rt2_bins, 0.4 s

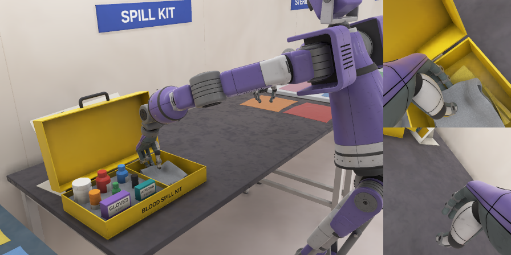R 457 -234 173, 0 0 -100, 83 56 0, 36, tips 15 21 124, 24 72 125, 6 72 125, -10 40 66. L 542 394 48, -37 0 -93, -93 1 37, 27, tips 15 -26 124, 24 -68 125, 6 -69 125, -10 -40 66. Base. Camera -400 1190 649, 64 -68 -35, -74 -67 -4

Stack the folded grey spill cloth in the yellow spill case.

0 128 128 128 128 128 128 161 128 128 128 128 128 128 128 128 128 128 128 128 126 127 147 128 120 127 177 128 130 128 128 126 128 128 127 128 128 128 128 128 128 128
